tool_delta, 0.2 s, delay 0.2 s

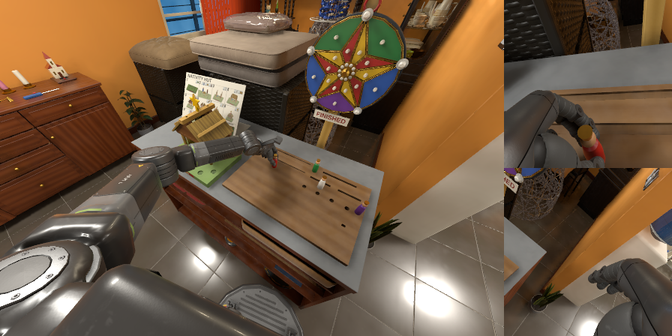R 504 147 145, 0 100 0, 50 0 87, 96, tips 15 -12 123, 21 106 124, 4 106 125, -13 107 122, -28 104 102. L 101 554 562, 40 91 -9, -22 0 -97, 17, tips 15 -32 124, 24 -63 126, 6 -64 125, -10 -41 64, -21 -39 58. Base. Head 20 46. Camera 607, 0 73 68, 100 1 0

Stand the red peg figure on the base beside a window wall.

R500500500 L503505475501499500485t501489497i499505499m499507497r500500495l501500496 E500500
